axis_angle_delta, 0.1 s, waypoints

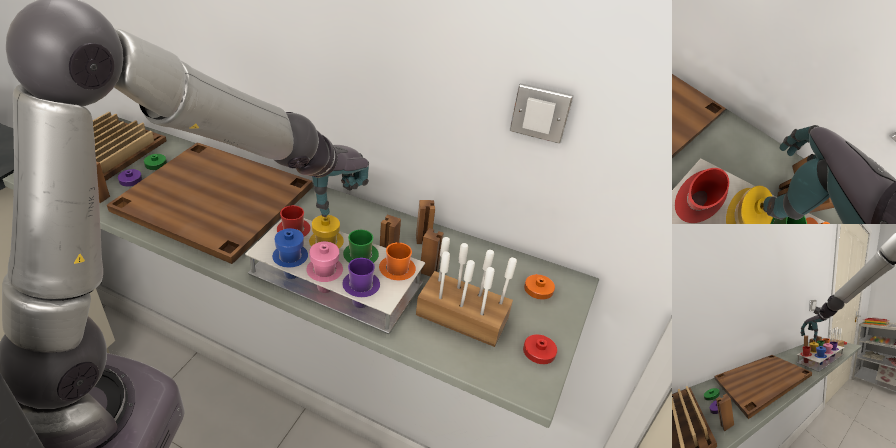R 546 -229 134, 13 -5 -99, 92 -36 14, 68, tips 15 5 125, 24 88 125, 7 89 125, -10 40 66, -21 39 60. Base. Camera -289 -422 762, 76 18 -63, 23 -97 -1

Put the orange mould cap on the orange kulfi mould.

position: -0.7 -11.7 -0.3; rotation: 0.14 0.31 -0.94 6.0; gripper: 6.9; thumb: 0.0 -0.1 0.0; index: 0.0 0.0 0.0; middle: 0.0 0.0 0.0; ring: 0.0 0.0 0.0; little: 0.0 0.0 0.0
base: 0.0 0.0 0.0
